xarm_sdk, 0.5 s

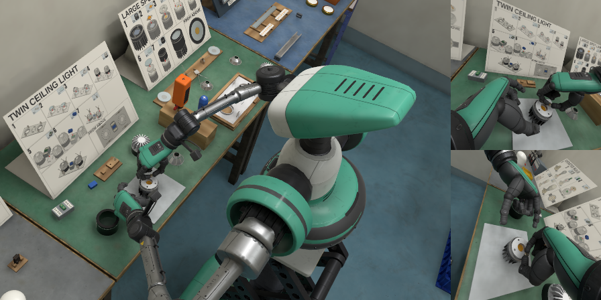R 434 78 58, 0 2 -100, 47 88 2, 1, tips 18 34 106, 19 56 108, 6 43 73, -10 40 64, -21 39 58. L 420 157 81, 11 -81 -57, -99 -13 -1, 55, tips 15 1 124, 15 -94 125, 6 -44 74, -10 -40 66, -22 -39 59. Base. Camera -48 891 1384, 20 -61 -77, -84 -51 18
right.set_servo_cartesian([433.5, 78.3, 58.1, 178.7, -0.6, 151.7])
right.set_gripper_position(6)
right.move_thumb(17.6, 34.1, 106.1)
right.move_index(18.7, 56.1, 107.6)
right.move_middle(6.3, 43.4, 72.8)
right.move_ring(-9.9, 40.2, 64.4)
right.move_little(-21.3, 39.3, 58.2)
left.set_servo_cartesian([420.1, 156.8, 81.1, -178.9, -54.9, -83.3])
left.set_gripper_position(486)
left.move_thumb(14.8, 1.0, 124.3)
left.move_index(14.9, -93.9, 125.1)
left.move_middle(6.3, -43.9, 74.0)
left.move_ring(-9.8, -40.1, 66.0)
left.move_little(-21.7, -39.4, 59.5)
base.move(0.0, 0.0, 0.0)

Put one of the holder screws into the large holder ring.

right.set_servo_cartesian([433.7, 77.6, 57.6, 178.7, -0.5, 151.6])
right.set_gripper_position(42)
right.move_thumb(17.6, 30.9, 106.1)
right.move_index(18.7, 59.3, 107.6)
right.move_middle(6.1, 43.5, 73.3)
right.move_ring(-9.9, 40.3, 64.8)
right.move_little(-21.1, 39.3, 58.2)
left.set_servo_cartesian([420.1, 156.7, 81.2, -178.9, -54.9, -83.3])
left.set_gripper_position(488)
left.move_thumb(14.6, 1.2, 124.4)
left.move_index(15.3, -93.5, 125.3)
left.move_middle(6.3, -43.9, 74.1)
left.move_ring(-9.9, -40.3, 65.7)
left.move_little(-21.3, -39.5, 59.0)
